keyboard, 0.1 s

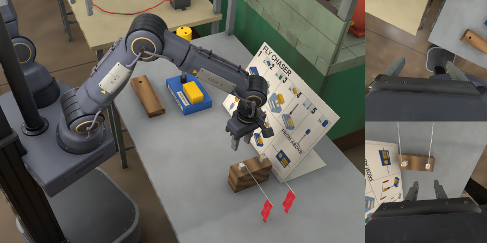R 185 919 765, -4 100 4, -82 -1 -57, 40. L -394 816 1376, 0 100 0, 69 0 -72, 110. Base. Camera 1109, 1 73 68, 100 -1 0

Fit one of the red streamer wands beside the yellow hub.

R> d3 f8 s8 e3
